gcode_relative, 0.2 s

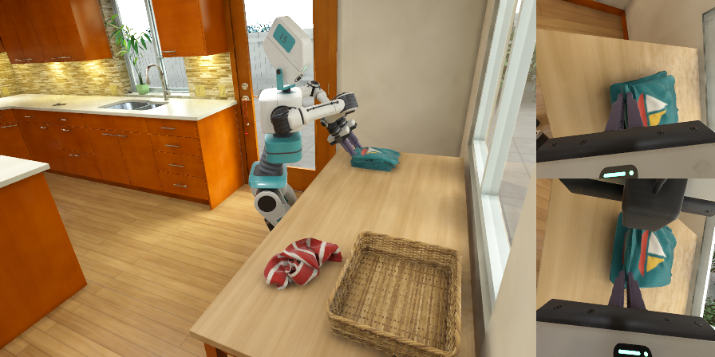R 433 101 852, 58 4 -81, 78 -33 54, 6. L 481 216 852, 55 -5 -83, 78 -33 54, 8. Base. Camera 98 -1698 1558, -8 90 -42, 100 6 -8

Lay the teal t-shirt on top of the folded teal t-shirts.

T1 G91 G1 X-5.1 Y2.0 Z-1.2 A-0.3 B-0.3 C-0.5 S4.4
T2 G91 G1 X-4.4 Y1.7 Z-1.3 A0.0 B0.0 C0.0 S5.4
